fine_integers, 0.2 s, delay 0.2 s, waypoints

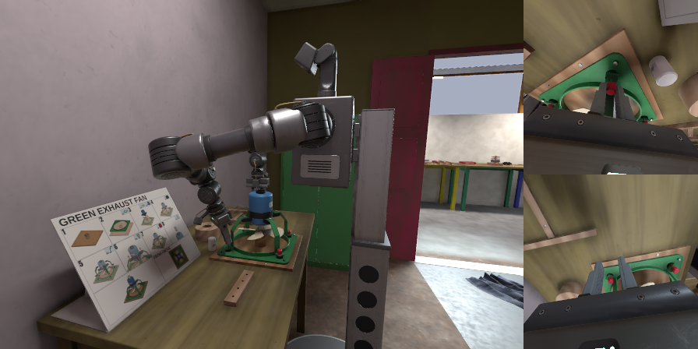R 398 -215 142, -2 7 -100, -99 -11 1, 27. L 397 115 67, -21 -25 -95, 76 -64 0, 17. Base. Camera -50 950 459, 34 -93 -14, -94 -34 0
39806,-21542,14155,-23068,20714,880,2665,39660,11510,6692,26917,12520,-4459,1668,0,0,0

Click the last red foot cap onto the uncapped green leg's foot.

39775,-21591,14107,-22914,20838,892,2665,39472,11442,6092,26947,12474,-4459,0,-34,0,0
